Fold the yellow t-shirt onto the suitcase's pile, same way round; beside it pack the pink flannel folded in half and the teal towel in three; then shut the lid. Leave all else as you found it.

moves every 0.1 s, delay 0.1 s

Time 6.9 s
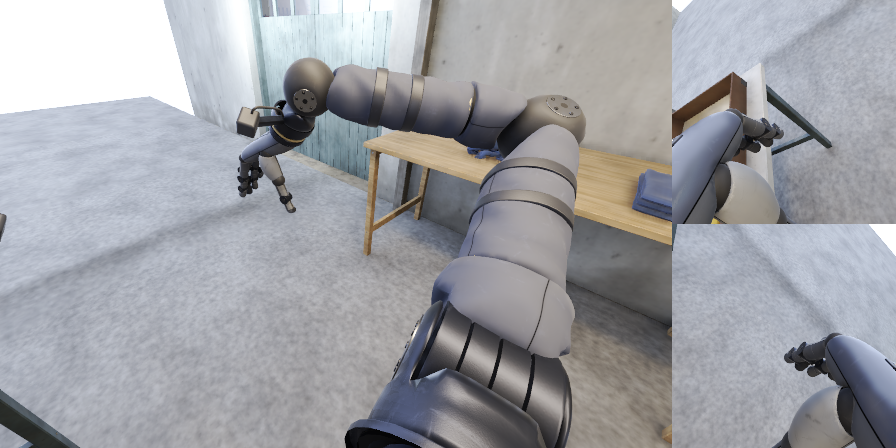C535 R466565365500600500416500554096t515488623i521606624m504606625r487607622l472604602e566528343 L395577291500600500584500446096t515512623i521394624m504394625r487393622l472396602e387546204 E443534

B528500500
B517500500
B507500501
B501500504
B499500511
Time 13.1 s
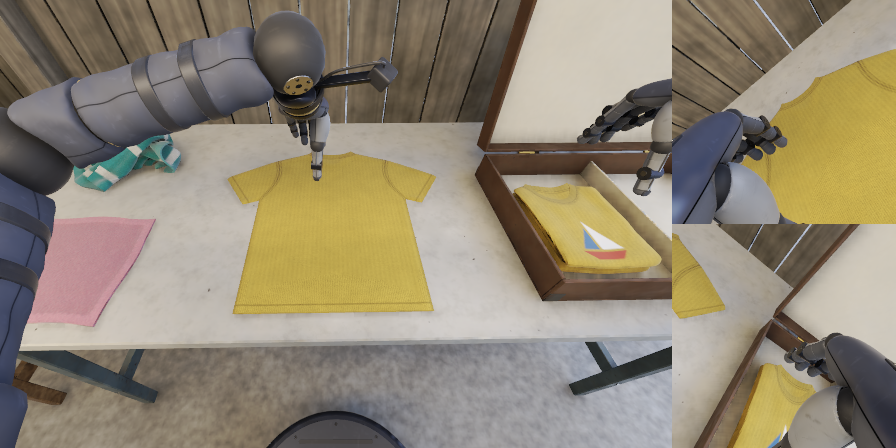C549 R597559333500600500499500600096t515488623i521606624m504606625r487607622l472604602e633523237 L487577358500600500501500400071t515497624i521411626m504410625r488409622l472408608e412545311 E500549

L474516517t500488500i500511500m500512500r500512500l500511502
L472517518500499500500t500489500i500504500m500503500r500506500l500507501
L471519519t500498500i500502500m500502500l500502500
L471520519t500493500i500505500m500503500r500501500l500501500e481510490
L470520520t501479497i500513499m500508499e483508491
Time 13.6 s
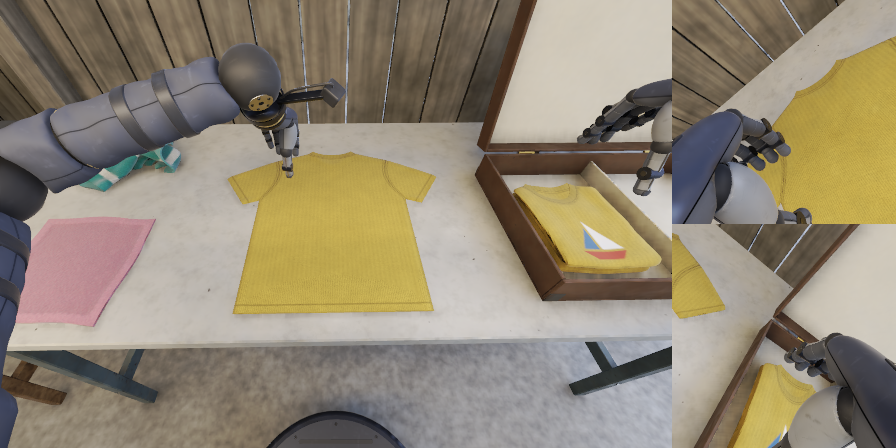C549 R597559333500600500499500600096t515488623i521606624m504606625r487607622l472604602e633523237 L473586367500600500502500400053t515486624i521419626m504418625r488418622l472415609e402551306 E500549

L469520520t500496500i500502500m500501500e484510490
L468520521501499500500t500506500i500496500m500499500r500501500e486509491
L469520521t499513501
L469520520i500497500
L470519519
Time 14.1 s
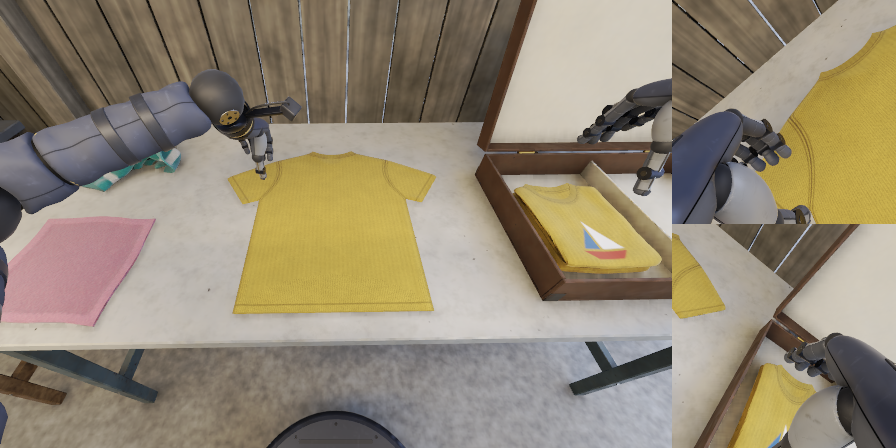C549 R597559333500600500499500600096t515488623i521606624m504606625r487607622l472604602e633523237 L456597378500600500502500400051t515486624i521420625m504419625r488419622l472417610e394556301 E500549

L471519519
L473518518
L474517517
L475516516500499500500
L477515515
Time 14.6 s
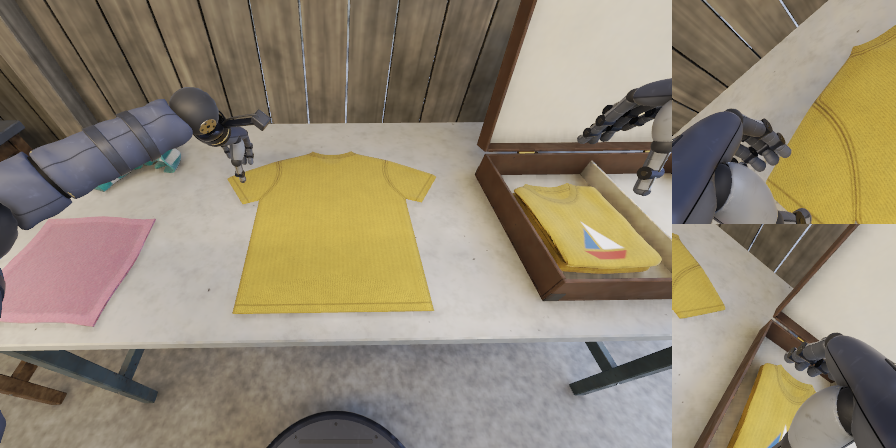C549 R597559333500600500499500600096t515488623i521606624m504606625r487607622l472604602e633523237 L441607388500600500503500400052t515486624i521420625m504419625r488419622l472417610e392561299 E500549

L480513513
L483511511
L490506506
L497502502
hold
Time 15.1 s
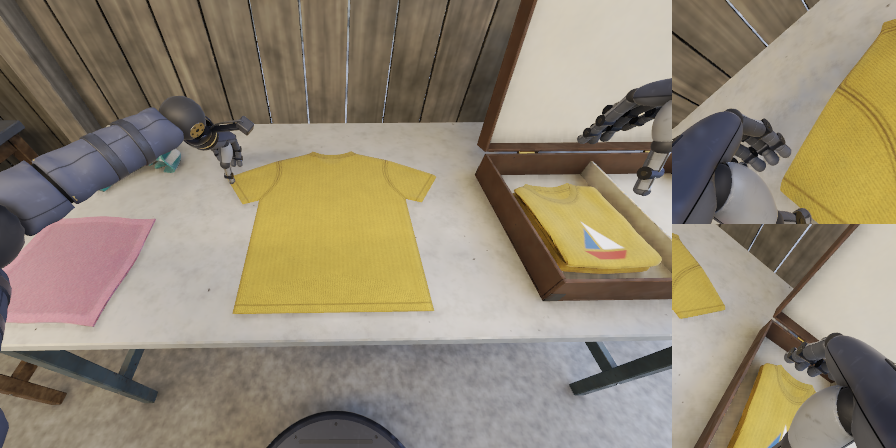C549 R597559333500600500499500600096t515488623i521606624m504606625r487607622l472604602e633523237 L434612393500600500503500400052t515486624i521420625m504419625r488419622l472417610e392563299 E500549

hold
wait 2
R502502499500502502500
R504505498500503504500
R505508498499504506500
R505511498499506507500
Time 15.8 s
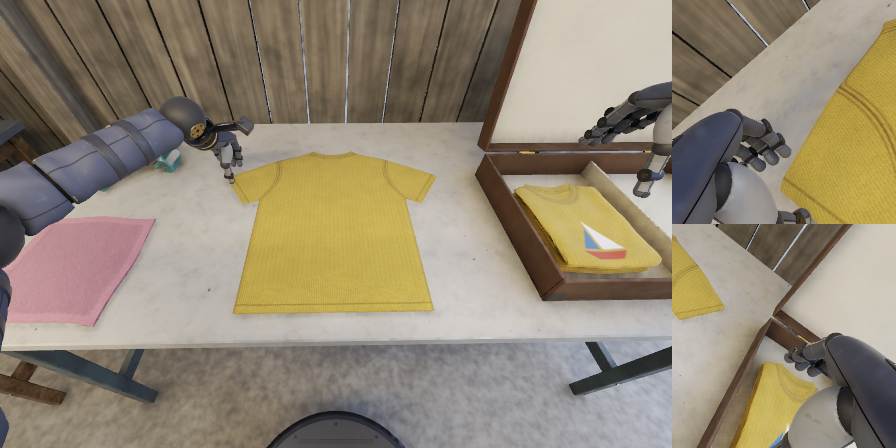C549 R598561333496600500502500600096t515488623i521606624m504606625r487607622l472604602e634527237 L434612393500600500503500400052t515486624i521420625m504419625r488419622l472417610e392563299 E500549

R504515498498507509500
R501517499498507511500
R497520500497507513500e507536505
R491523502496506514500e506541510
R485524505496505514500e503542514 L500500500
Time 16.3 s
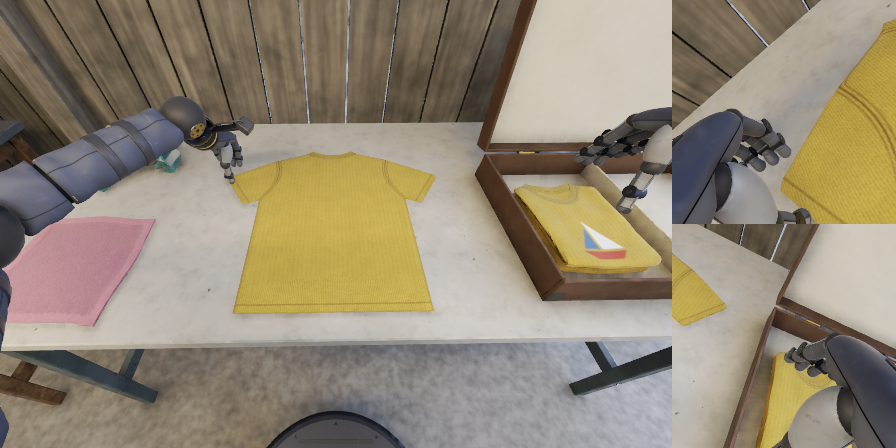C549 R596571332472596497515508599096t515488623i521606624m504606625r487607622l472604602e638544239 L434611393500600500503500400052t515486624i521420625m504419625r488419622l472417610e392563299 E500549

R477524507495505514500e500542519 Le500500501
R467523509494503515500e497542526
R456519513494501514500e492541535 Le499497500
R448517514493499512500e488538541
R440512513494497510500e483531546
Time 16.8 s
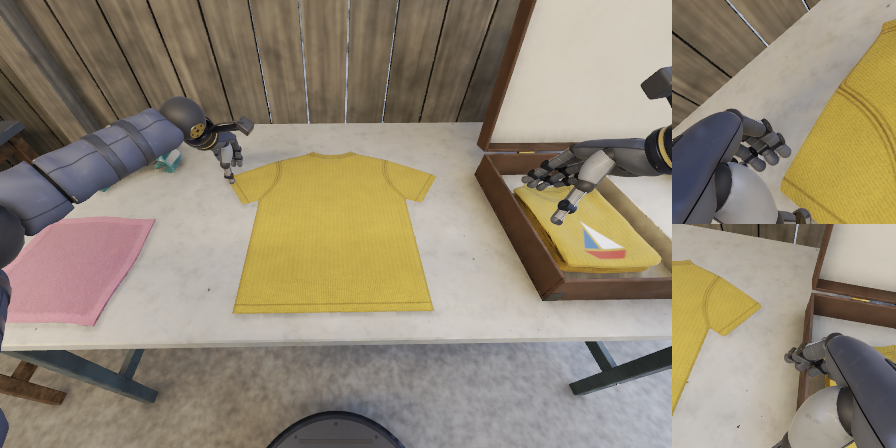C549 R576582338449585488515523596096t515488623i521606624m504606625r487607622l472604602e635566255 L434612393500600500503500400052t515486624i521420625m504419625r488419622l472417610e392562299 E500549

R433506511494495508500e478525551
R428501508494493505500e473517555
R425496504495492501500e469506557
R425492500497492498500e464498557
R427490495499492495500e461490554
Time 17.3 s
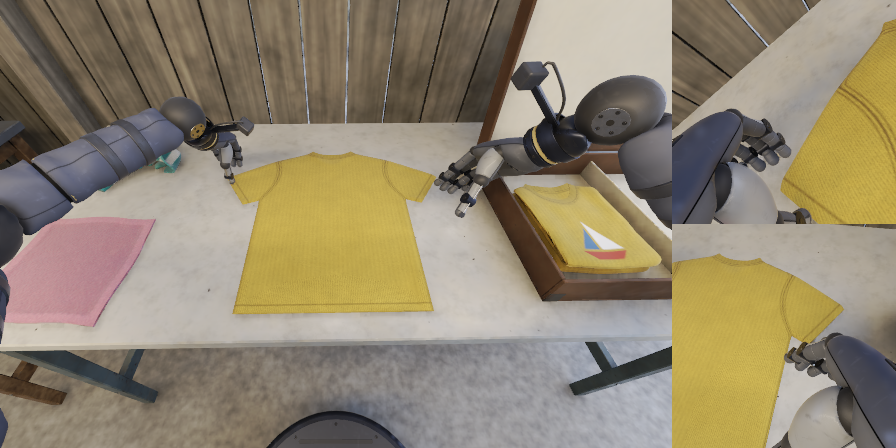C549 R537582340446580473501533594096t515488623i521606624m504606625r487607622l472604602e619573285 L434612393500600500503500400052t515486624i521420625m504419625r488419622l472417610e392562299 E500549

R430489490501492493500e458483550
R434489486502492490500e456475546
R440491483504493488500e456469540
R448492482506495487500e456466533
R455494482508496487500e457464526
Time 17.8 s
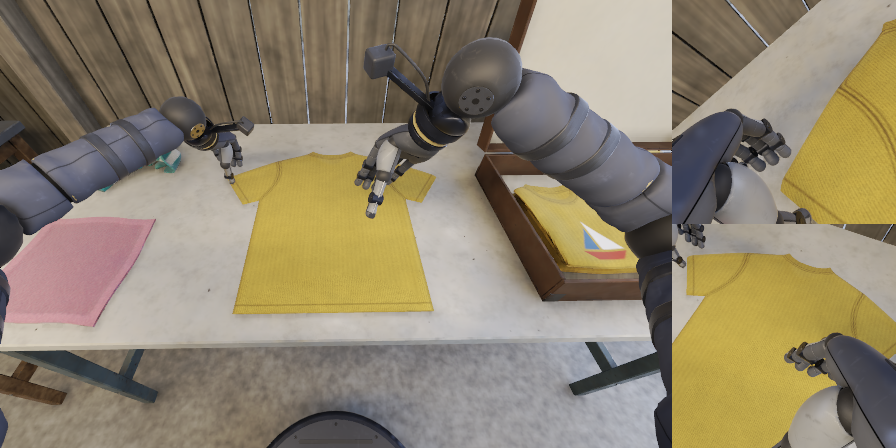C549 R506578333465589471495530595096t515488623i521606624m504606625r487607622l472604602e594559308 L434612393500600500503500400052t515486624i521420625m504419625r488419622l472417610e392562299 E500549

R462496483509497487500e457464520
R469497484510498487500e462464514
R475499486510498488500e465467509
R480500489510499490500e468471505
R485499492509500491500e471473502
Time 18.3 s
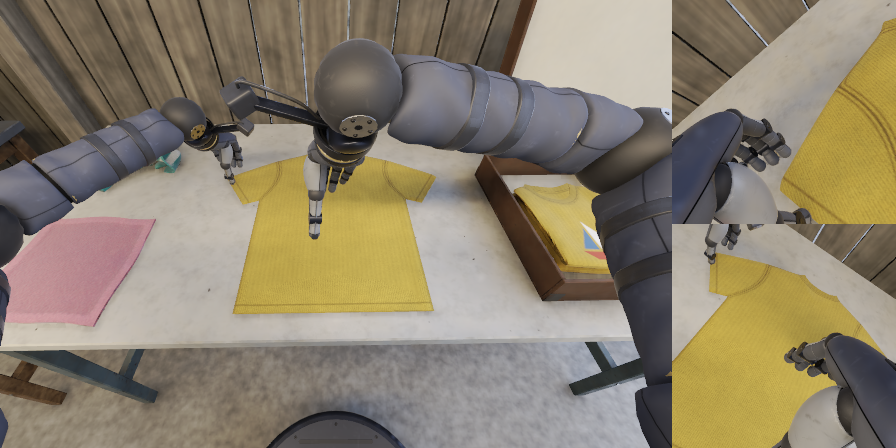C549 R488577325490599488496511599096t515488623i521606624m504606625r487607622l472604602e573540315 L434612393500600500503500400052t515486624i521420625m504419625r488419622l472417610e392562299 E500549

R489500493508500493500e477478500
R492500495507500494500e482485500
R495500497505500496500e487489499
R497500498503500498500
hold
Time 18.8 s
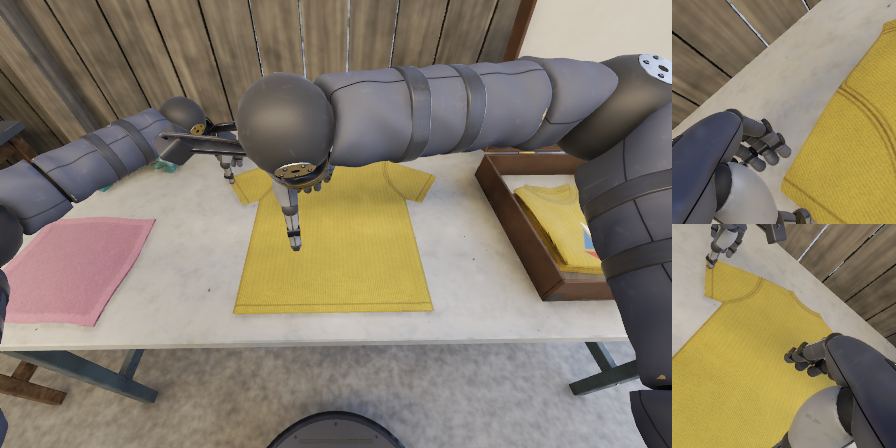C549 R484577323500600500497500600096t515488623i521606624m504606625r487607622l472604602e564532315 L434612393500600500503500400052t515486624i521420625m504419625r488419622l472417610e392562299 E500549

hold
hold
R496505498t500506501i500494501m500493500r500493500l500495503e496494499
R491511497t500512501i500488501m500488500r500488500l500491505e491489498
R488514496t500512501i500487501m500488500r500488500l500491504e487493499
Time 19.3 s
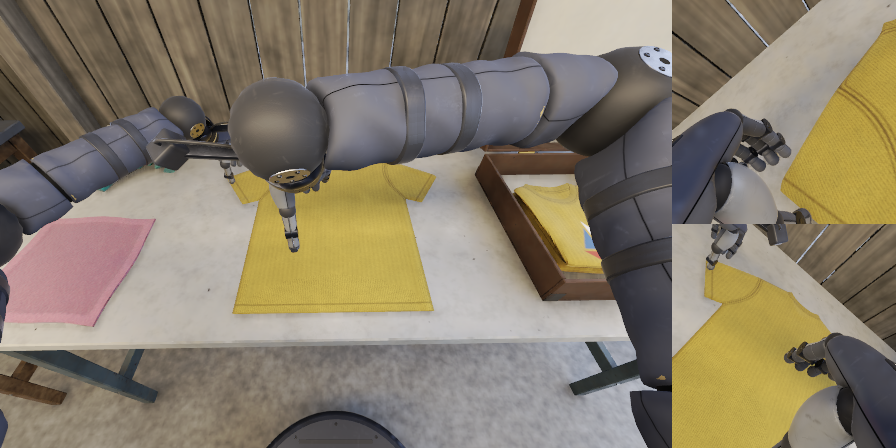C549 R483578322500600500497500600096t515491624i521602625m504603625r488603622l472602604e562530315 L434612393500600500503500400052t515486624i521420625m504419625r488419622l472417610e392562299 E500549

R487515495t500513500i500488500m500488500r500488500l501490504e485504502
R486517495t500512500i500489500m500488500r500488500l501492503e483508503
R486519495t500512500i500489500m500488500r500488500l500489502
R484520494t500506500i500498500m500498500r500494500l500494501
R483521493t501519498i500491499m500496499r500496500l500495500
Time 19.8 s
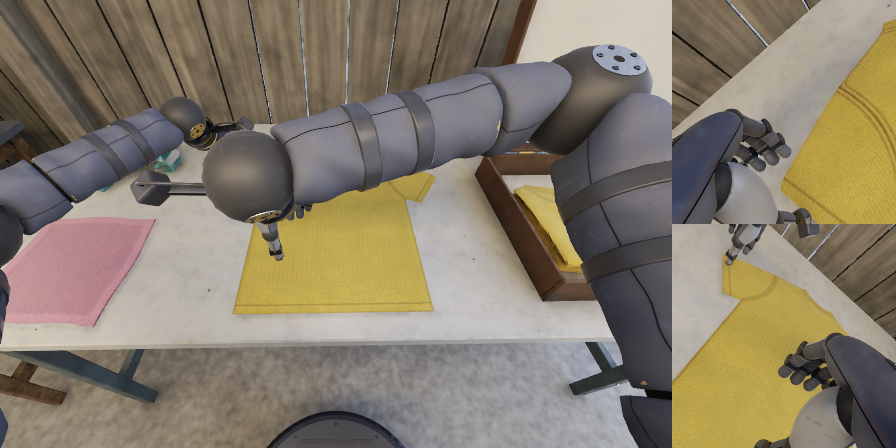C549 R475588320500600500497500600057t515511624i521582626m504583625r488583622l473585610e553533316 L434612393500600500503500400052t515486624i521420625m504419625r488419622l472417610e392562299 E500549

R483521494t500501500i500499500m500499500
R483521494t501515498i500490499m500492499e480520502
R483521494t499493500i500502500m500498500e480519501
R483521494t500494500e479515499
R484520494e481519499
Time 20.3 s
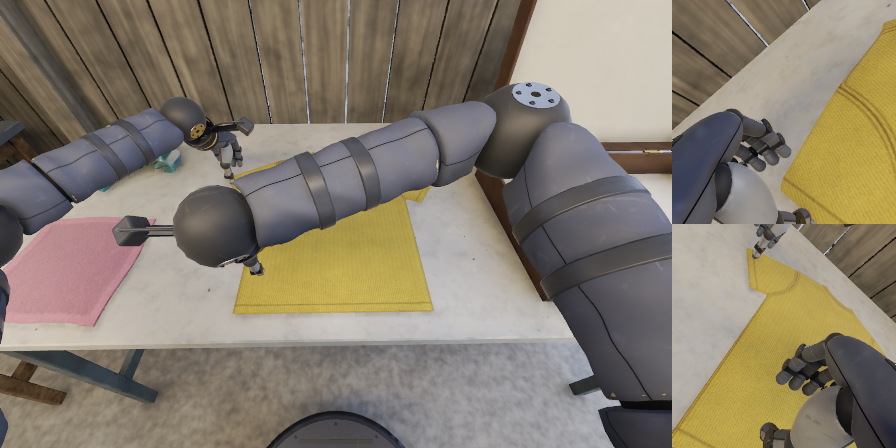C549 R465600316500600500497500600047t515517624i521579625m504579625r488581622l473583609e542542316 L434612393500600500503500400052t515486624i521420625m504419625r488419622l472417610e392562299 E500549

R485519494e483526499
R486518495e486529499
R487516495e487522498
R489514495e489521497
R490512496e491521497
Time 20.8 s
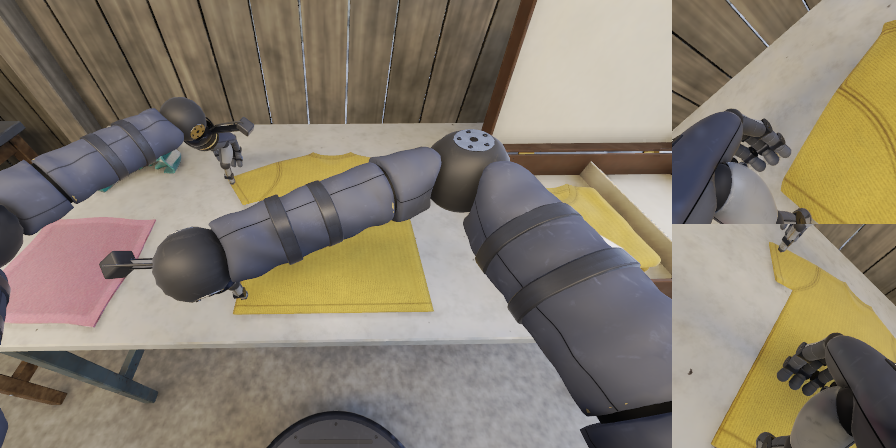C549 R458609313500600500497500600052t515513624i521580625m504580625r488581622l473583609e534555315 L434612393500600500503500400052t515486624i521420625m504419625r488419622l472417610e392562299 E500549

R494507498e495513498
Re498506499
hold
hold
R500503501 L503502499
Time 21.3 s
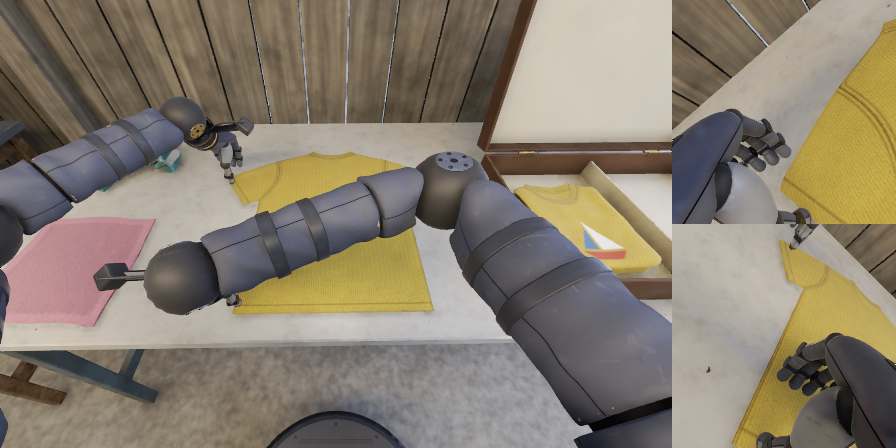C549 R456612312500600500497500600052t515513624i521580625m504580625r488581622l473583609e533559315 L434612393500600500503500400052t515486624i521420625m504419625r488419622l472417610e392562299 E500549

R500505501 L506504499
R500507501 L507507499
R500508501e500510499 L506508499
R500509500e500516498 L504509499
R500509500e500515498 L502509499
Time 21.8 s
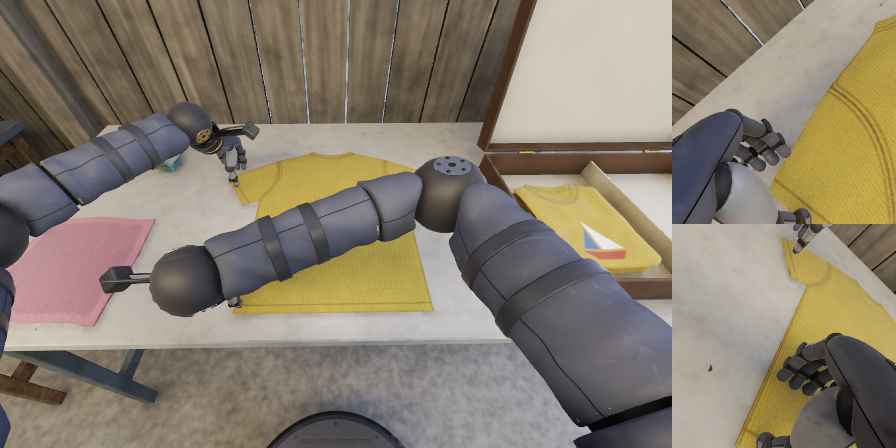C549 R456615313500600500497500600052t515513624i521580625m504580625r488581622l473583609e533563314 L436615392500600500503500400052t515486624i521420625m504419625r488419622l472417610e393564300 E500549

R500508500e501509499 L501508499
R500506500e500506499 L501507500
R500503500
L500502500
hold
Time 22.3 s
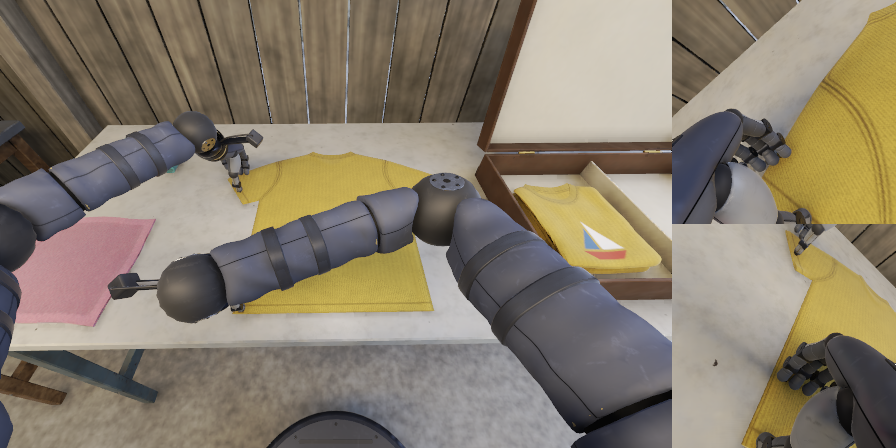C549 R456618313500600500497500600052t515513624i521580625m504580625r488581622l473583609e533566314 L437618392500600500503500400052t515486624i521420625m504419625r488419622l472417610e394565299 E500549

hold
hold
R500502500 L500501500
R500504500e499509498 L500503500
L500503500
hold
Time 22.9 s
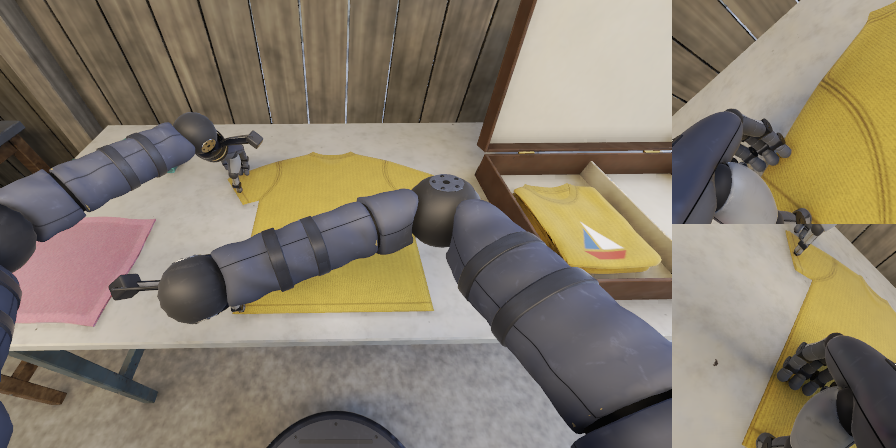C549 R456618313500600500497500600052t515513624i521580625m504580625r488581622l473583609e533568314 L437618392500600500503500400052t515486624i521420625m504419625r488419622l472417610e393566300 E500549

Rt500500501m500500501
R500503500
Rt500504501i500496501m500497501r500496500l500497500 Lt500495500i500504500m500504500r500504500l500503500
R500503501t500505500i500495500m500495500r500495500l500496500 Li500505500m500505500r500505500l500504500
R500503502i500495500r500495500l500496500 Lt500495500i500505500r500505500
R500503503t500505500i500494500m500495500r500495500l500496500 Lt500495500i500505500m500505500r500505500l500504500
R500503503t500505500i500495500m500495500r500495500l500496500 Li500505500m500505500r500505500
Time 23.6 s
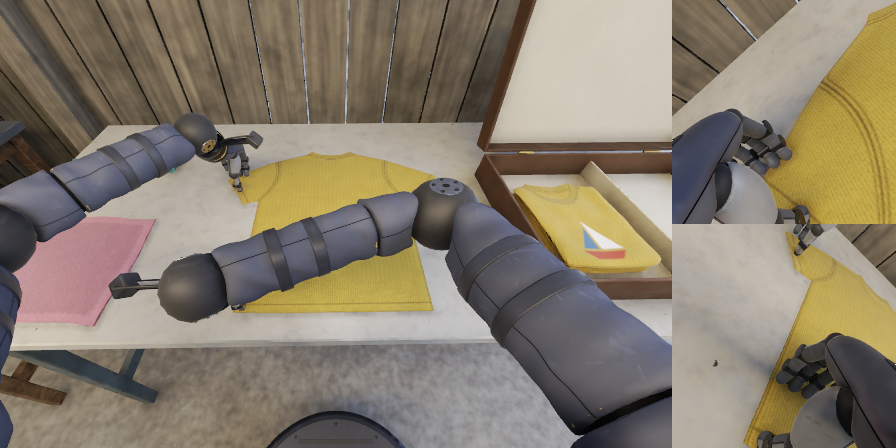C549 R456618314500600500497500600046t515515625i521576625m504576625r488576622l473579609e534568314 L437618392500600500503500400044t515483624i521424626m504424625r488424622l472421610e393566300 E500549

R500503503t500505500i500495500m500495500r500495500l500496500 Lt500496500i500505500m500505500r500505500l500504500
R500503503t500505500i500494500m500495500r500495500l500496500 Lt500496500i500506500m500505500r500505500l500504500
R500503503t500506500i500494500m500495500r500495500l500496500 Lt500495500i500506500m500505500r500505500l500504500
R500503503t500506500i500494500m500495500r500495500l500495500 Lt500495500i500506500m500505500r500505500l500504500
R500503503t500507499i500494499m500495500r500495500l500495500 Lt500495500i500506500m500505500r500505500l500504500
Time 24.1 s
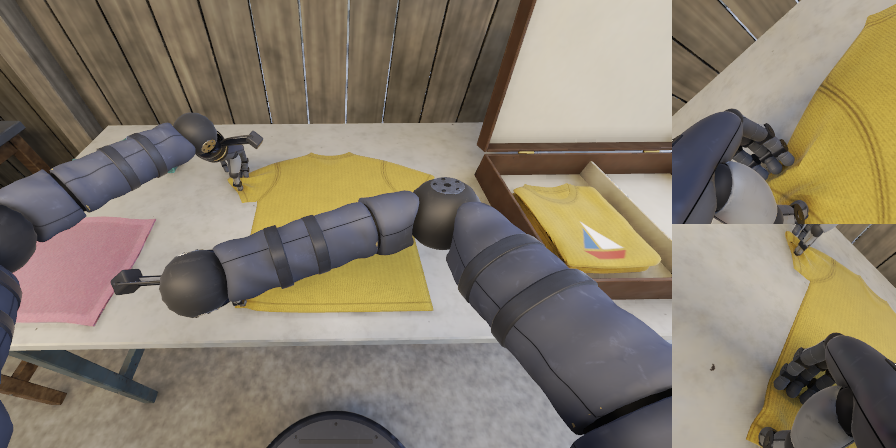C549 R456618315500600500497500600034t515520625i521568626m504569625r488568622l472572609e534568314 L437618392500600500503500400031t515478625i521432626m504432625r488432622l472427610e393566300 E500549

R500503503t501507499i500494499m500495500r500495500l500495500 Lt500495500i500506500m500505500r500505500l500504500
R500503503t501507500i500494500m500495500r500495500l500495500 Lt500494500i500506500m500505500r500505500l500505500
R500503503m500495500r500495500l500495500 Lt500494500i500506500m500505500r500505500l500505500
R500503503t500505500i500496500m500495500r500495500l500494500 Lt500493499i500506499m500505500r500505500l500506500
R500503503t500507500i500494500m500495500r500495500l500494500 Lt500493499i500507499m500505500r500505500l500506500
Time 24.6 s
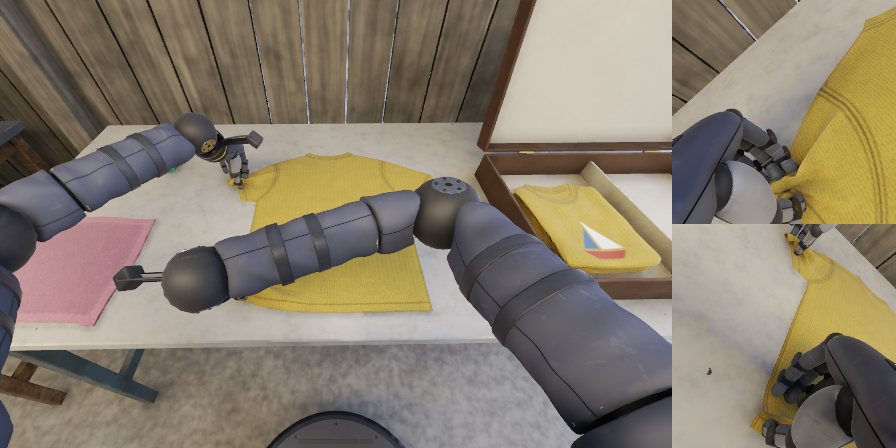C549 R456618316499600500497500600020t515526625i521560626m504561625r488559622l472563609e534568314 L437618392500600500503500400016t515471625i521441626m504440625r488440622l472435610e393566300 E500549

R500503503i500494500m500495500r500495500l500494500 Lt500494500i500506500m500505500r500505500l500506500
R500503503t500507500i500494500m500495500r500494500l500494500 Lt500495500m500505500r500505500l500506500
R500503503t500507500i500493500m500495500r500494500l500494500 Lt500495500i500505500m500505500r500505500l500506500
R500503503t501508499i500493499m500494499r500494500l501494500 L499502500t500493499i500506499m500505500r500506500l500506500
Rt501508499i500493498m500494499r500494500l501494500 Lt500493500i500506499m500505500r500506500l501506500
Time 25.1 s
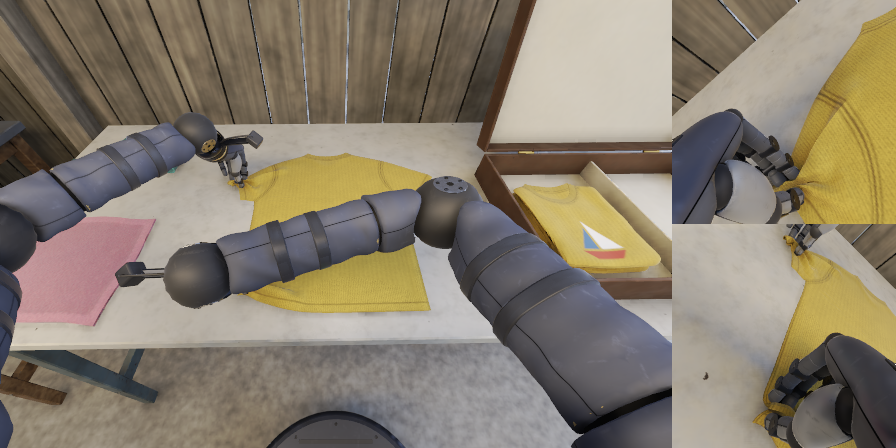C549 R456618317500600500497500600006t514533625i521553626m504555626r488552622l472555610e535567314 L437618392500600500503500400005t515467625i521448626m504447626r488447622l472443610e393566300 E500549

Rt501508499m500494499l501495500 Lt499492499m500506499l501506500
Rt501503499m500495500 Lt500489497i499506498m500503499l501505499
Ri500496499m500494500 Lt502472489i498515494m501508496
Rt502520493i499492497m501495497 Lt504458478i497523488m501512493
Rt504535485i498484493m501493495 Lt506454475i497525487m501514493
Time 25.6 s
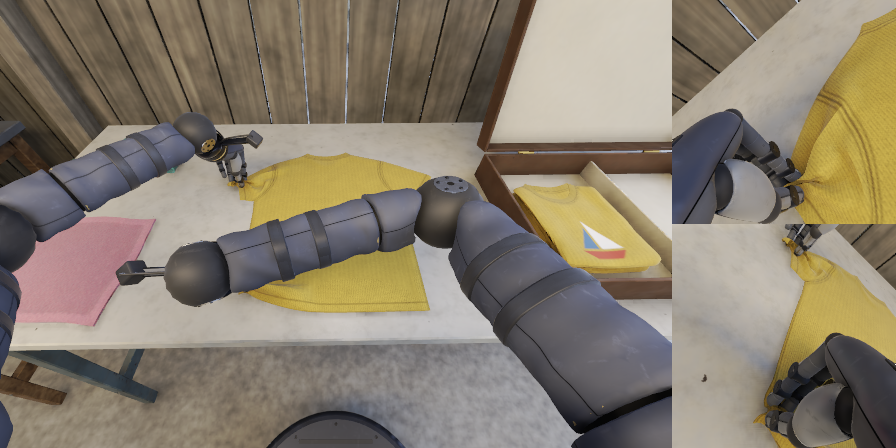C549 R456618318500600500497500600001t515534625i522550626m504550626r488547622l473549610e535567314 L437618392500600500503500400001t516465626i521450626m504449626r488452622l473451609e393565300 E500549

Rt506546475i497478488m501490493
Lr500501500
Li496526486m501514492
Lt505455474
Rt507540477
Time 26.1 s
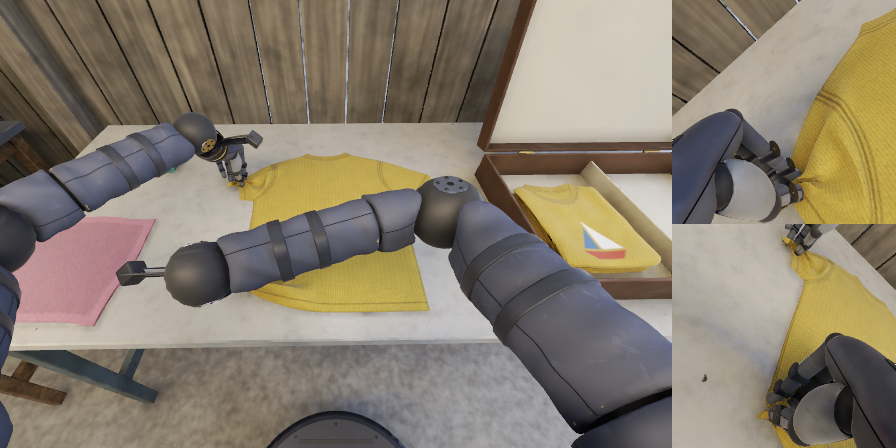C549 R456618318500600500497500600000t514540624i521552626m501551625r488547622l473549610e535567314 L437618392500600500503500400000t516464625i522449626m505450626r488453622l473451609e393565300 E500549

hold
R500502500 L500501501
R501496499500500502500t507541476i497474487m504488494 L502491501500500501500
R502488497500500504500 L503480501500500502500
R504484497500500505500 L506473500500500503500
R506485498500500506500t507540477 L509472499500500503500
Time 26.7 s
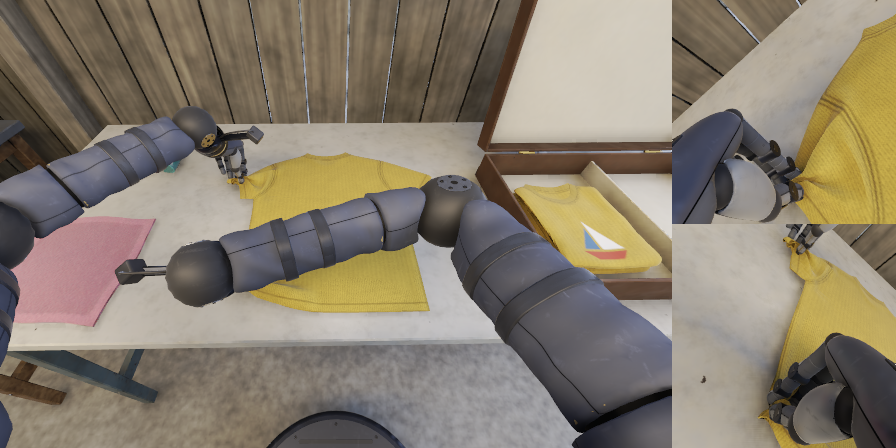C549 R456615317496600500497500600000t514542624i522553626m501551626r488547622l473549610e537567315 L437613392498600500503500400000t517463625i522449626m506450627r488453622l473451609e394562300 E500549

R506486500499500506500 L512474500500500503500e507484507
R507487501499500506500i496473486m504487493 L514477501500500503500
R509488500500500506500 L516479501500500503500
R511488500500500505500i496472486 L519480500500500503500
R512489500500500505500 L521481501500500503500t505456475
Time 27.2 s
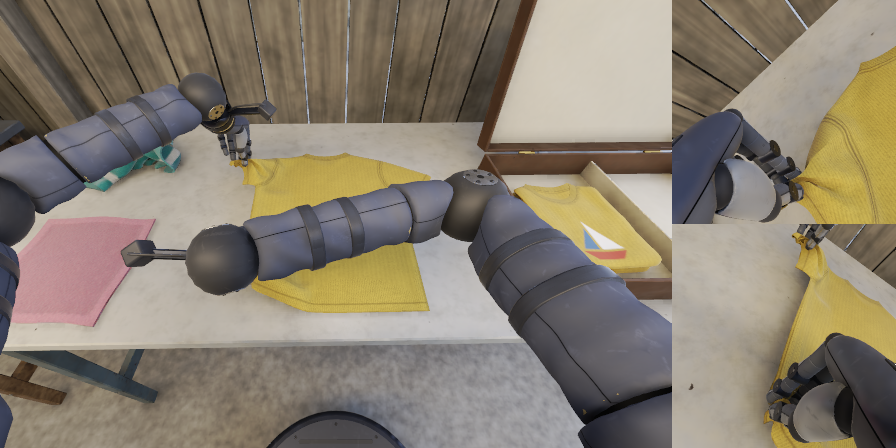C549 R460608317484599500497500600000t514542624i523553627m501551626r488547622l473549610e546566316 L445600392492600500503500400000t517463625i522449626m506450627r488453622l473451609e399556305 E500549

R513491500500500506500e520497502 L523482501500500503500
R513492500499500506500 L525485501500500503500
R514492500499500506500t507540476m504486493 L527487501500500503500
R515493500500500506500 L528489500500500503500
R516495500500500505500 L529491500500500503500
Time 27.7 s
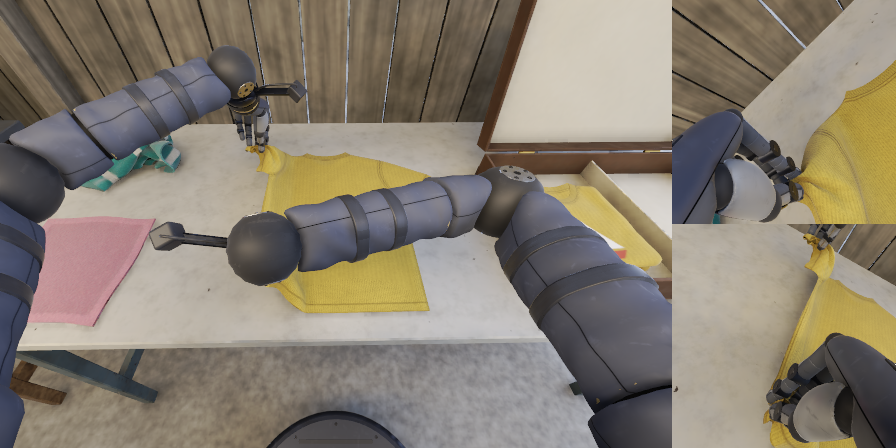C549 R467602317474596499497500600000t514542624i522553626m502551626r488547622l473549610e558566317 L458591393487599500503501400000t517463625i522449626m506450627r488453622l473451609e410551310 E500549

R516496500500500505500 L530494501500500503500
R516497501500500506500 L530496501500500503500e527491509
R516499501499500506500 L531498501500500503500
R516500500499500505500 L530500501500500502500
R510500500500500503500 L519501500500500501500
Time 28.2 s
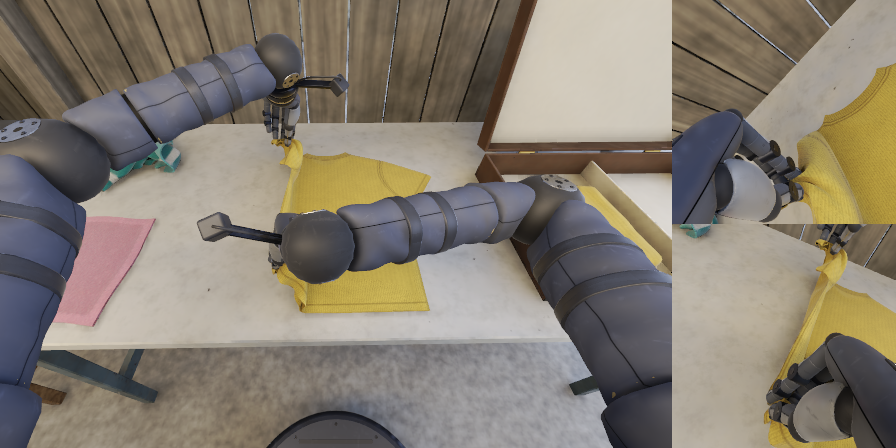C549 R476600317463593498497500600000t514542624i522553626m503551626r488547622l473549610e571569315 L475589393481598500503500400000t517463625i522449626m506450627r488453622l473451609e425548315 E500549

hold
L499500500
R499500499500500500500
R500500500
hold
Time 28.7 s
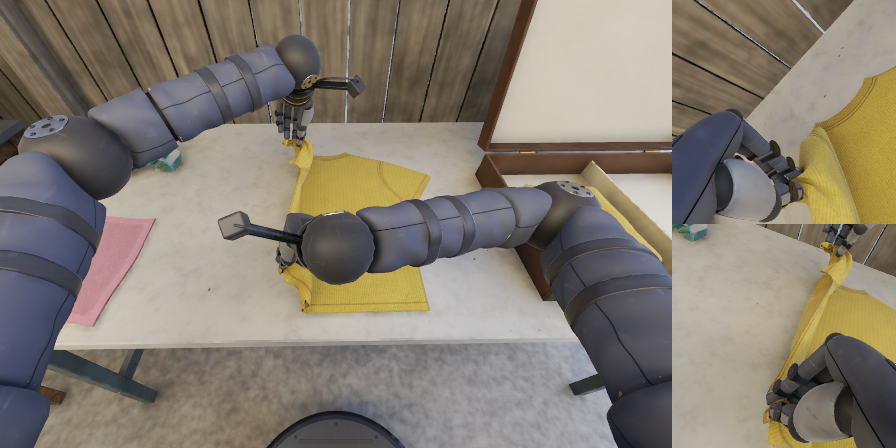C549 R477600317462592499497500600000t514542624i522553626m503551626r488547622l473549610e573570315 L477589393481598500503500400000t517463625i522449626m506450627r488453622l473451609e426548315 E500549

hold
hold
hold
hold
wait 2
R507501500500500503500 L512503500500500501500
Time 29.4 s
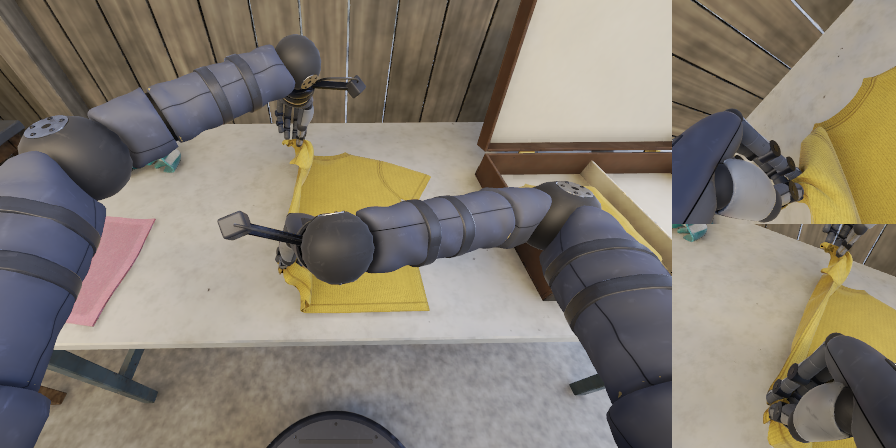C549 R477601317462592499497500600000t514542624i522553626m503551626r488547622l473549610e573570315 L477589393481598500503500400000t517463625i522449626m506450627r488453622l473451609e426548315 E500549

R513503500500500505500e523504493 L525505501500500503500
R517504500500500506500 L531508501500500504500
R516505500500500506500 L529510500500500503500
R513506500499500506500 L525513500500500503500
R512507501500500506500 L523514501500500503500
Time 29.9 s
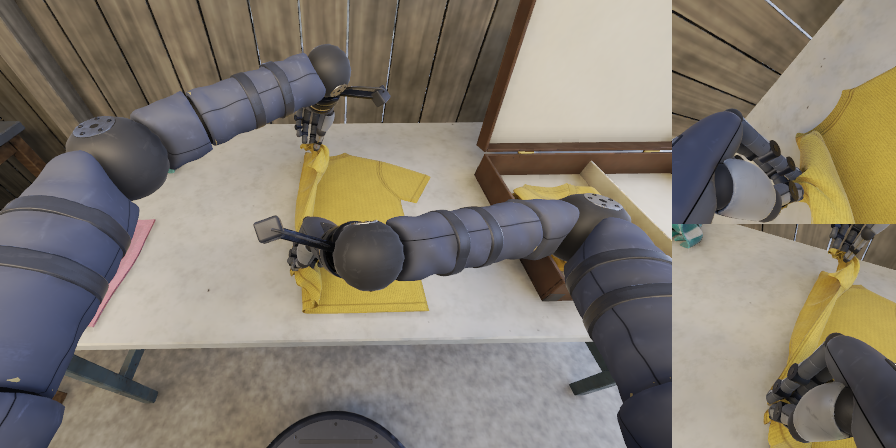C549 R484603317452588498497500600000t514542624i522553626m503551626r488547622l473549610e586574309 L491594394475597499503500400000t517463625i522449626m506450627r488453622l473451609e441550317 E500549

R512508501500500506500 L522516501500500503500
R512509500500500506500 L521518500500500503500
R510509500500500506500 L518520500500500502500
R508510499500500505500 L514520501501500502500
R506511500500500505500 L511521501501500503500
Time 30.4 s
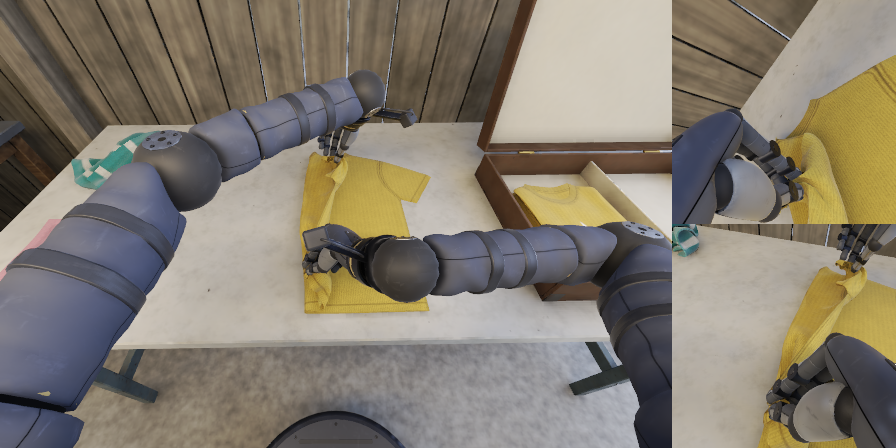C549 R489607318444583498497500600000t514542624i522553626m503551626r488547622l473549610e597579302 L500603394471596499503500400000t517463625i522449626m506450626r488453622l473451609e455555316 E500549

R505512500500500506500 L510522500500500503500
R504512500499500506500 L507523500500500503500
R503511500499500505500e511507489 L504522500500500503500
R501507500500500503500e506503494 L502513500
hold
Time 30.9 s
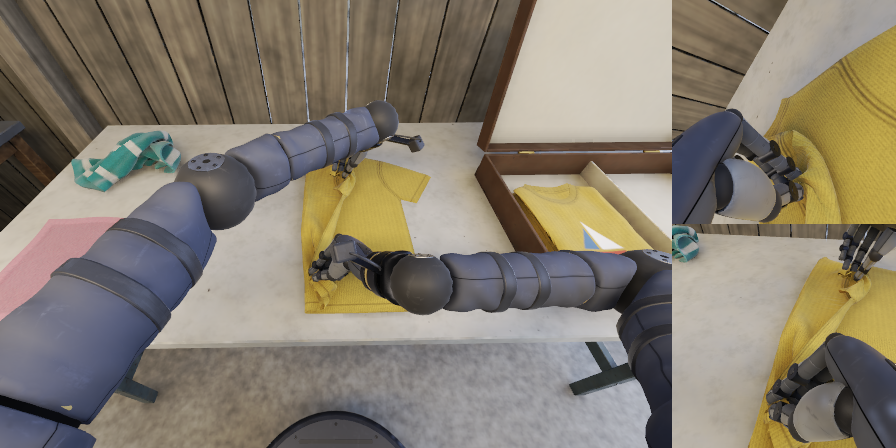C549 R491613318436577498497500600000t514542624i522553626m503551626r488547622l473549610e603584296 L504614394466594499503500400000t517463625i522449626m506450627r488453622l473451609e463561314 E500549

L500500500
hold
L499499500
R496496500 L495492500
R492491499 L490485500e486488504
R489487499 L485481500
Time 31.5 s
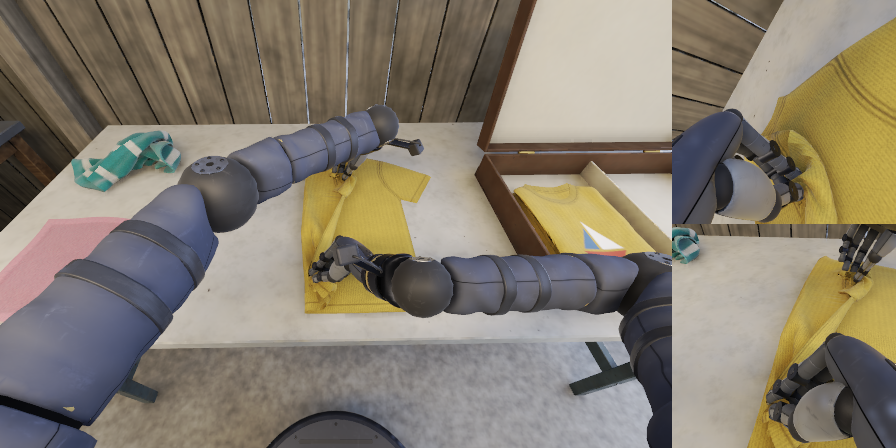C549 R489611318436577498497500600000t514542624i522553626m503551626r488547622l473549610e601584297 L502612394466594499503500400000t517463625i522449626m506450626r488453622l473451609e459559315 E500549

R487487498 L483480499
R485488498 L481479499
R484489499 L479480500
R483491499 L476483500
R482494498e480499512 L475488499
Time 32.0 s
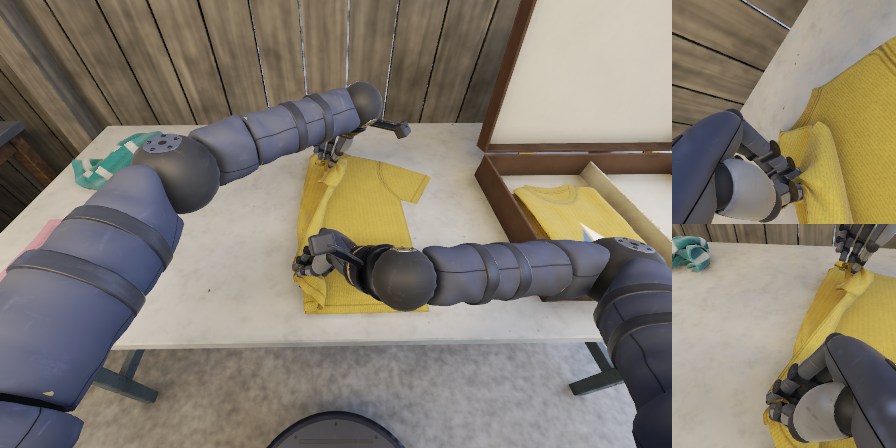C549 R482606317436577498497500600000t514542624i522553626m503551626r488547622l473549610e592583303 L493602394466594500503501400000t517463625i522449626m506450626r488453622l473451609e446553317 E500549

R481498498e479500511 L474492499
R481500498e479502509 L473495499
R481501498e479504507 L472497499
R481502498e480503507 L472498499
R482503497e481504505 L473499500
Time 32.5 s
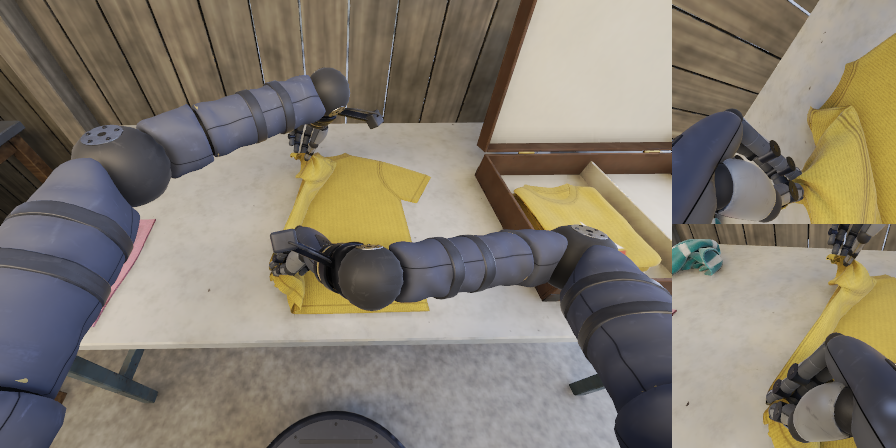C549 R472605316436577498497500600000t514542624i522553626m503551626r488547622l473549610e580584308 L478598393466594499503501400000t517463625i522449626m506450626r488453622l473451609e432552316 E500549

R483503498 L475499500
R485504498 L477500499
R488504498 L480500499
R493503498 L488500500e490497497
hold
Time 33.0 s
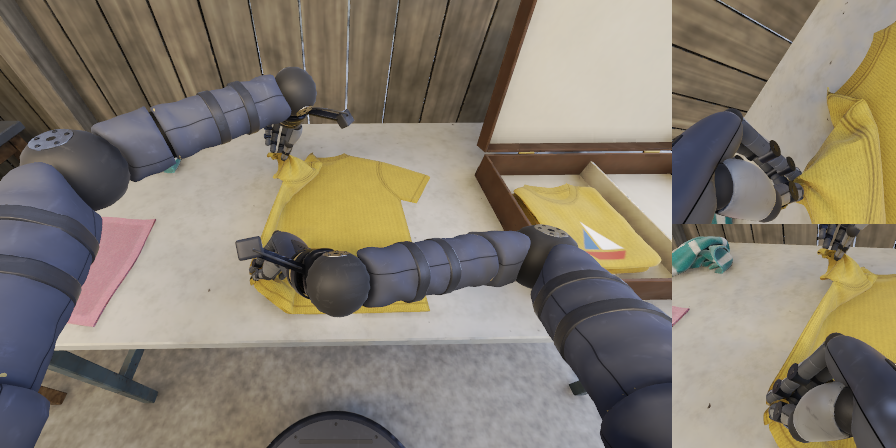C549 R464607315436577498497500600000t514542624i522553626m503551626r488547622l473549610e572586309 L466598393466594499503500400000t517463625i522449626m506450626r488453622l473451609e422551315 E500549

R500500500
hold
hold
hold
hold
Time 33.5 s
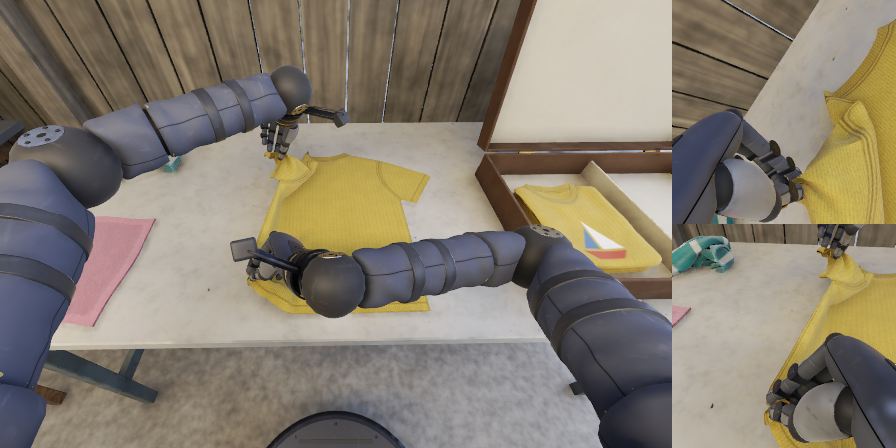C549 R463607315436577498497500600000t514542624i522553626m503551626r488547622l473549610e572586309 L466598393466594499503500400000t517463625i522449626m506450626r488453622l473451609e422551315 E500549

R500501498 L492504500500500499500
R498502497500500498500 L482508499500500498500
R496502495500500497500 L474511499500500497500
R496502495500500497500 L472512499500500497500
R496503495500500497500 L471513500500500497500
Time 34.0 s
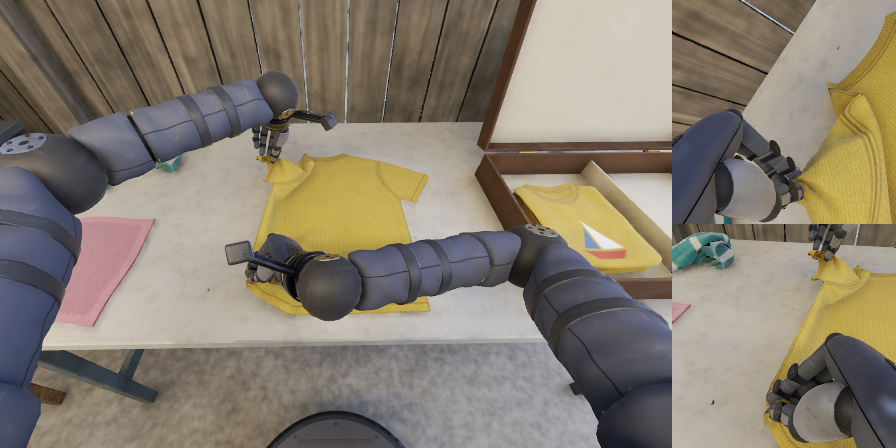C549 R463607313438579498497500600000t514542624i522553626m503551626r488547622l473549610e569586310 L458601393469595499503500400000t517463625i522449626m506450626r488453622l473451609e413554312 E500549

R497503495500500496500 L472513500500500497500
R497503495500500497500 L475512499500500497500e479503490
R497502496500500498500 L479509499500500497500
L488505500
R500500499500500499500
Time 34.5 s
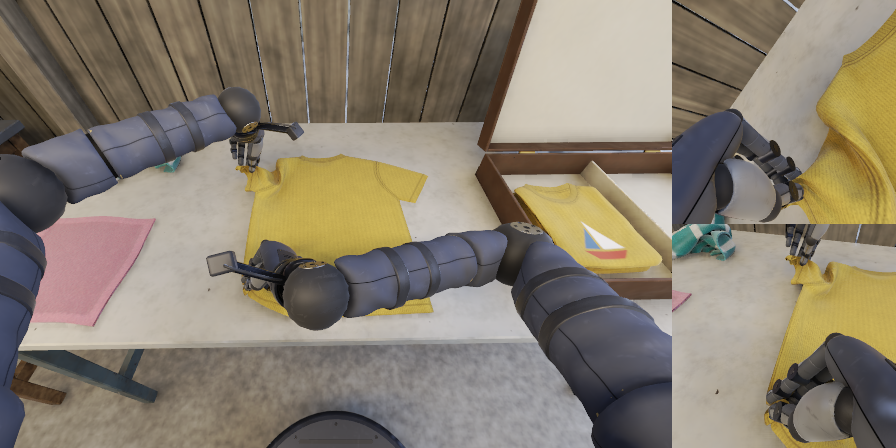C549 R461609311442582498497500600000t514542624i522553626m503551627r488547622l473549610e565586311 L444607392474597499503500400000t517463625i522449626m506450627r488453622l473451609e404556307 E500549

hold
hold
Ri496475487m501502498r501508500l499505500
Rm502509500l499507500
Rm502509500r502508500l496515503
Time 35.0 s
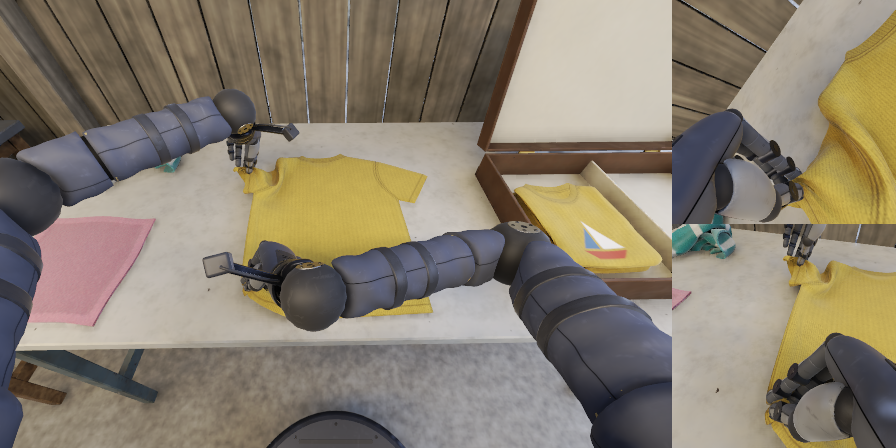C549 R461609311443582498497500600000t513545623i523555627m503558627r488552622l472553610e565586311 L444608392474597499503500400000t517463625i522449626m506450627r488453622l473451609e404556307 E500549

Ri496472487m501514503r501517505l497515503
Rm500518504r500517504l498516501
Rm500517503r499517504l500516499
Rm500515501r499518502l501516498
Rm500514499r499518501l502516497
